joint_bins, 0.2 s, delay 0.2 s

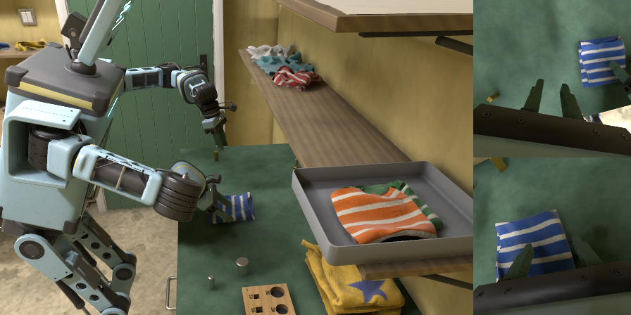R joints 96 25 -113 114 -162 78 113, 492 -74 834, 71 4 -70, -3 -100 -8, 68. L joints 103 46 -84 115 -108 79 44, 495 170 963, 28 -13 -95, -43 -90 0, 30. Torso joints 451. Base. Camera 402 -1127 1600, 10 88 -47, 99 -11 0

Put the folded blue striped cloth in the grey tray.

127 128 128 127 127 127 128 158 128 128 128 128 128 128 128 70 128 128 128 128
